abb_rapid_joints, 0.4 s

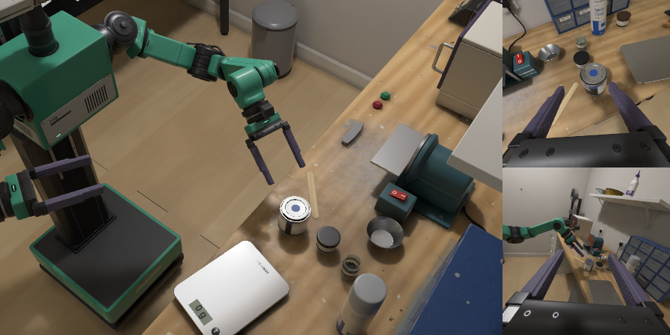R joints 30 46 18 101 -65 81 -48, 436 -199 331, 44 89 -7, 89 -42 18, 80. L joints 52 39 -24 88 -130 72 -2, 639 174 127, 74 -23 -63, -34 -94 -6, 80. Torso joints 717. Camera 995 -493 1091, -35 51 -79, 80 60 4
T_ROB_R: MoveAbsJ [30.2,45.7,17.8,100.9,-64.8,80.8,-48.0], vmax, fine, tool0;
T_ROB_R: g_MoveTo 80.0;
T_ROB_L: MoveAbsJ [51.5,38.6,-23.6,87.9,-129.6,71.8,-1.8], vmax, fine, tool0;
T_ROB_L: g_MoveTo 80.0;
Set_torso [717.4];

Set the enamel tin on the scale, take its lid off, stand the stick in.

T_ROB_R: MoveAbsJ [30.0,45.7,18.0,101.1,-64.7,80.9,-47.9], vmax, fine, tool0;
T_ROB_L: MoveAbsJ [54.8,33.0,-26.6,79.1,-130.0,73.1,-2.9], vmax, fine, tool0;
